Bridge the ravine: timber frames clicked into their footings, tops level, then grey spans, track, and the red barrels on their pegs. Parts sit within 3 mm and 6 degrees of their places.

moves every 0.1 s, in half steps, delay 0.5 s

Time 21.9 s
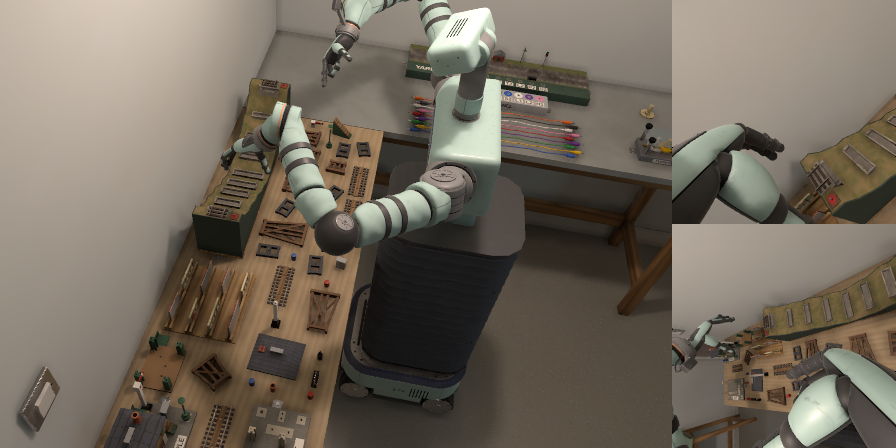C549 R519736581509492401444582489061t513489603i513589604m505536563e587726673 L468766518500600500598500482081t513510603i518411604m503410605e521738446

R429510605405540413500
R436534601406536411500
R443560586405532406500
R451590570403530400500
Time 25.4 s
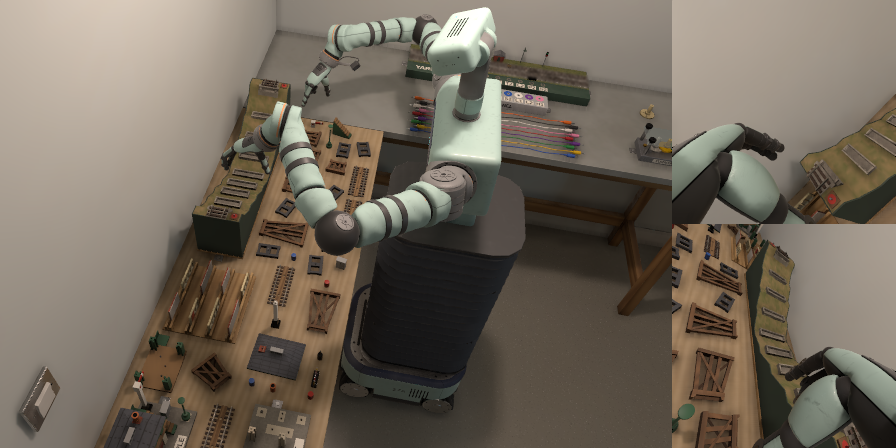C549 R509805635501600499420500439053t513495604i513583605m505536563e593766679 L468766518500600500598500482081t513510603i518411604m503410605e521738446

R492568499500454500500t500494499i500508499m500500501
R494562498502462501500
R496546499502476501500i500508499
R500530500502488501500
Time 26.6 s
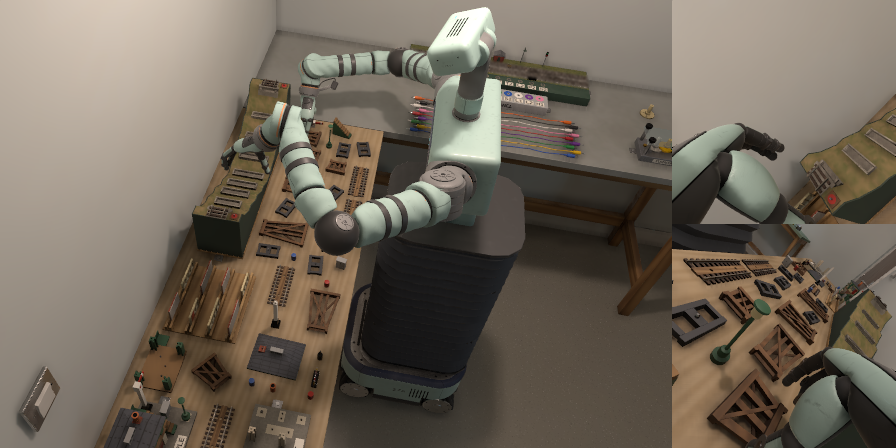C549 R505838635502600500481500402042t513502604i513577605m505536562e578789667 L468766518500600500598500482081t513510603i518411604m503410605e521738446

R502522501
R503516499
R503510499
R503504499
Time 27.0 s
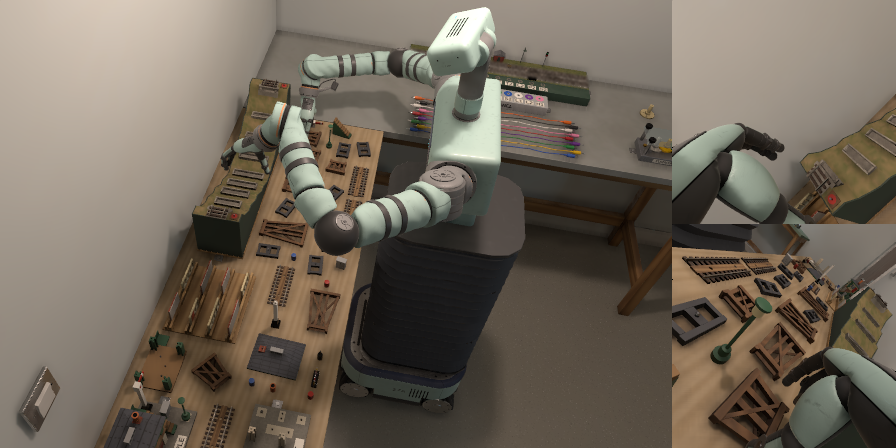C549 R505839635502600500479500402042t513502604i513577605m505536562e578789667 L468766518500600500598500482081t513510603i518411604m503410605e521738446

hold
hold
Rt500503500i500496500
Rt500505500i500494500
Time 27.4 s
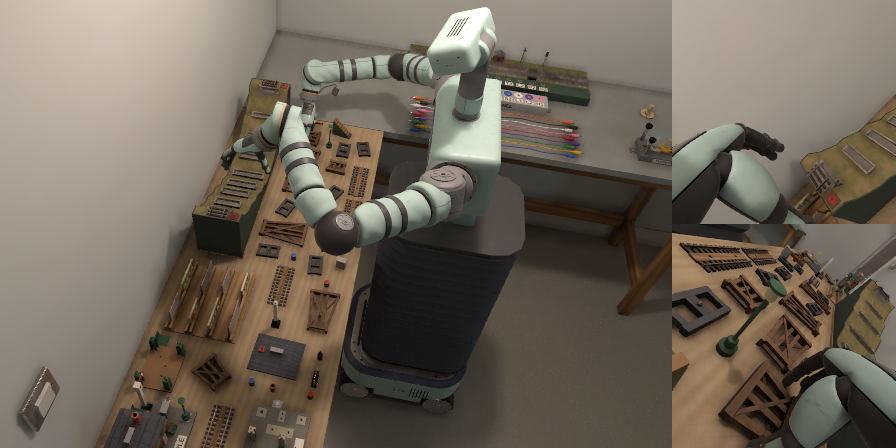C549 R505844636502600500476500403042t513502604i513577605m505536562e578791666 L468766518500600500598500482081t513510603i518411604m503410605e521738446

Rt500505500i500494500
Rt500504500i500494500
Rt499500500i500498500
Rt500510500i500489500m500500499
Rt501521498i501479497m500500497
Rt503529496i503473495
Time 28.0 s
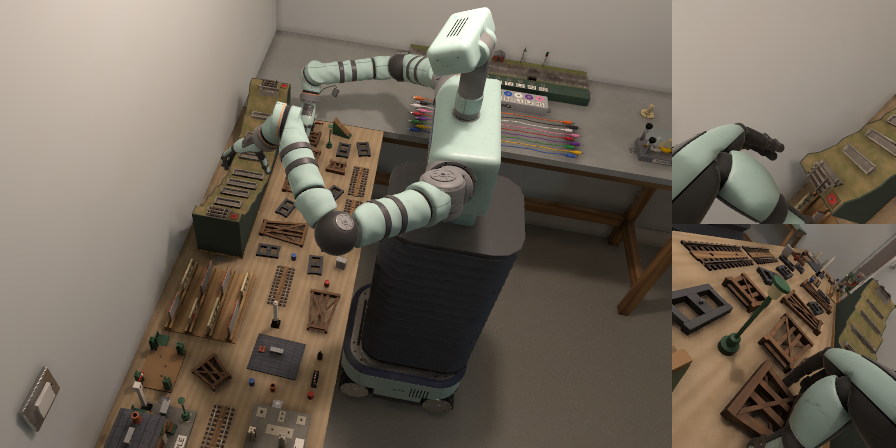C549 R505844636502600500476500403038t513504604i513573605m505536562e579792666 L468766518500600500598500482081t513510603i518411604m503410605e521738446

R500498500m500500497
Rt502529494i503472493m500500497
R503498499
Rm500500497
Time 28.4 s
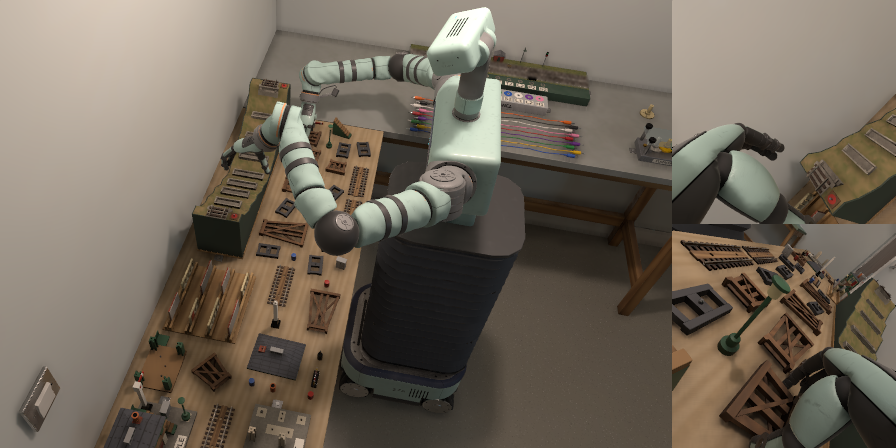C549 R505844636502600500476500403034t512506605i513569605m505536562e579792666 L468766518500600500598500482081t513510603i518411604m503410605e521738446

hold
R501494498
R501478498m500500498
R500456500501502503500
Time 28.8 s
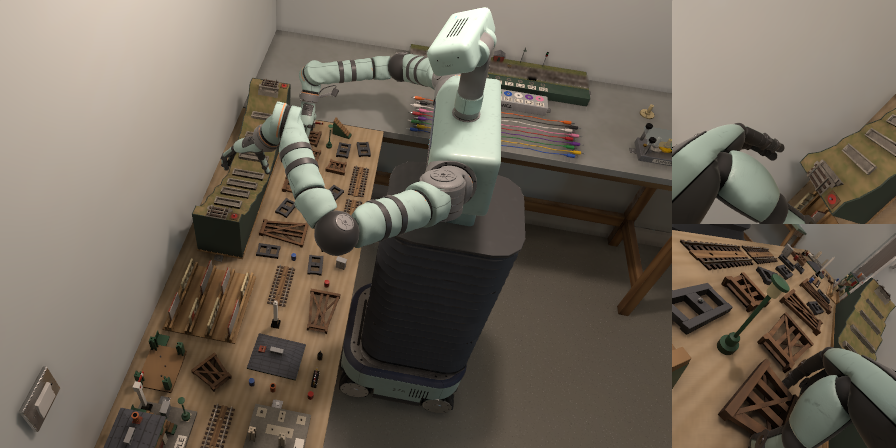C549 R505844636502600500476500403032t513508605i513569605m505537558e578792666 L468766518500600500598500482081t513510603i518411604m503410605e521738446

R498426499505506504500
R495402496511508506500m500501499
R485388493521516513500
R475388492531526521500
